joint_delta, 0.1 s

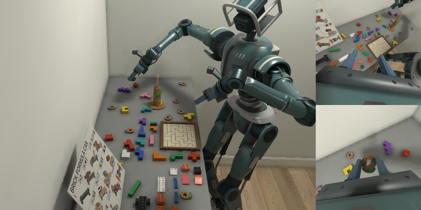R joints 97 86 -117 110 -136 59 80, 455 -514 164, 49 -37 -79, -61 -79 0, 40. L joints 83 77 -60 114 -59 73 -32, 419 235 394, 24 -66 -71, -94 -34 0, 62. Torso joints 436. Base. Camera 1164 1367 1135, -37 -78 -50, -91 41 3

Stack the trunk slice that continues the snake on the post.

R521577530556544478352491 L500500500500499500501500 B500500500
